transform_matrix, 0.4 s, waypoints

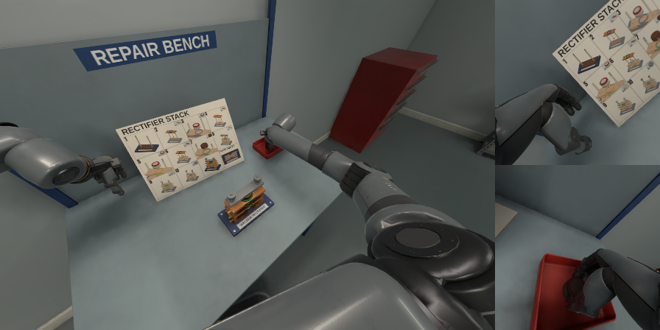R 721 -365 27, 1 2 -100, 98 -21 0, 36, tips 17 19 124, 26 71 125, 6 72 125, -13 42 57. L 558 247 172, 1 -1 -100, -99 -13 -1, 53, tips 17 -11 123, 27 -81 125, 6 -81 124, -13 -40 66. Base. Head -20 47. Camera 125 -27 592, 64 -23 -73, -34 -94 0
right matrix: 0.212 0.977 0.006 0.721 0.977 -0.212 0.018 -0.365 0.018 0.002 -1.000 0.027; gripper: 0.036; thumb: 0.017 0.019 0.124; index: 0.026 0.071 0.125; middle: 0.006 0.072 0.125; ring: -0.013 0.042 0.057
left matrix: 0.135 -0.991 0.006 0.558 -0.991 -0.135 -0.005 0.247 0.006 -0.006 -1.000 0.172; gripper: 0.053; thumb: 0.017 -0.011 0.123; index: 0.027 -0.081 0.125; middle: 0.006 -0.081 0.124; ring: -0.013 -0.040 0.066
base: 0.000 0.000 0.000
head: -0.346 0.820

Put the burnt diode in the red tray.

right matrix: 0.212 0.977 0.004 0.721 0.977 -0.212 0.009 -0.365 0.010 0.002 -1.000 0.026; thumb: 0.017 0.018 0.124; index: 0.026 0.072 0.125; ring: -0.013 0.041 0.057
left matrix: 0.137 -0.991 0.013 0.559 -0.991 -0.137 -0.006 0.246 0.008 -0.012 -1.000 0.172; thumb: 0.017 -0.011 0.124; index: 0.027 -0.082 0.125
head: -0.349 0.820
